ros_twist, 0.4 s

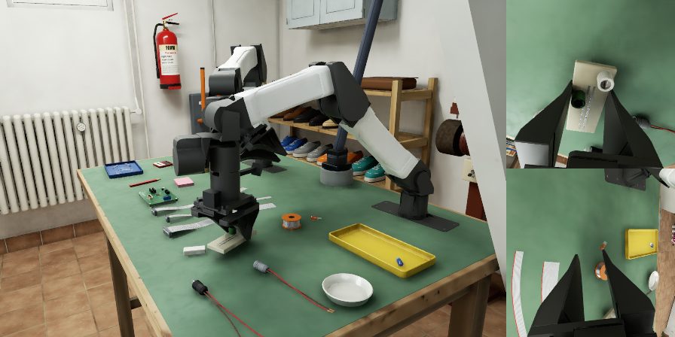R 258 35 135, -40 57 -72, -9 76 65, 30. L 476 164 31, 3 -1 -100, -31 95 -2, 43. Camera 870 774 372, -56 -78 -27, -81 59 -3

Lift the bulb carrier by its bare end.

right_twist: {linear: {x: 0.006, y: 0.001, z: 0.012}, angular: {x: 0.19, y: -0.05, z: 0.10}}
right_gripper: {position: 0.029}
left_twist: {linear: {x: -0.090, y: 0.015, z: 0.084}, angular: {x: -0.12, y: -0.27, z: -0.49}}
left_gripper: {position: 0.033}
